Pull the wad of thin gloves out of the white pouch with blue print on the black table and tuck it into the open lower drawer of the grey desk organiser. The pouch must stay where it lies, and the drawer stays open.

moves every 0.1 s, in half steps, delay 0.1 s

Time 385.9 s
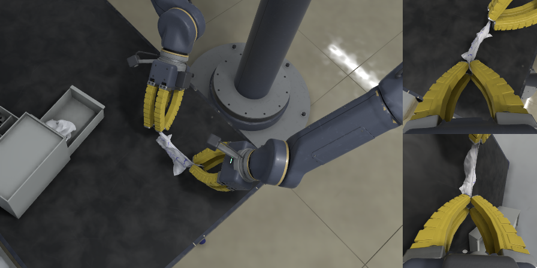C562 R506766388483564426450429450000e491725515 L531768365441577525526488596000e620659376

R483508479 L483508481
R498508488 L493508493
R513508496 L501508504
R524508500 L508506511e519510497
R525506498 L510508512
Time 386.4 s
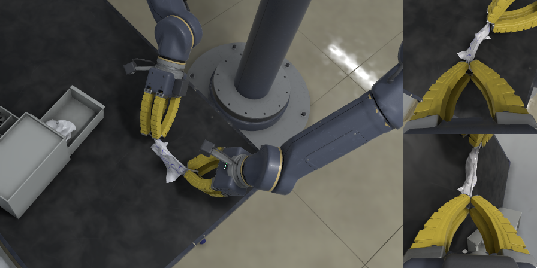C562 R507768385483565426449429450000e493725512 L530769364441577525526488596000e620663376

R525506498 L510508512
R522506499 L508508511
R514504500
R506502501
hold
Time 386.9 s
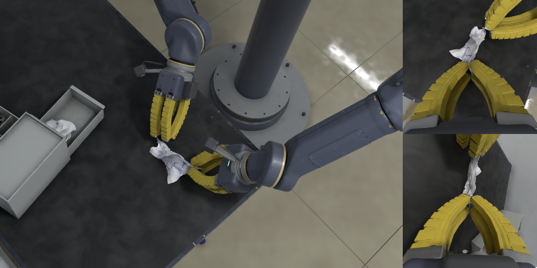C562 R512769385483565426449429450000e496727511 L531771366441577525525488596000e622664376

hold
R500500500500500500516
hold
hold
hold
R500498502
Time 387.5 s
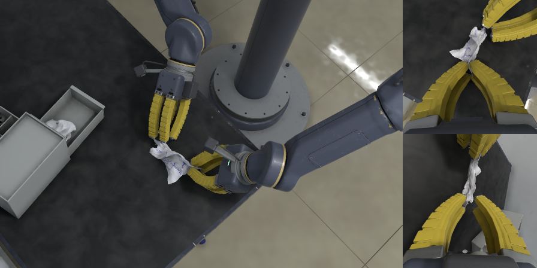C562 R512769385483565426449429450017e496727511 L531771366441577525525488596000e622664376

R497484516
R493468529
R492460539
R492460539
R494462540
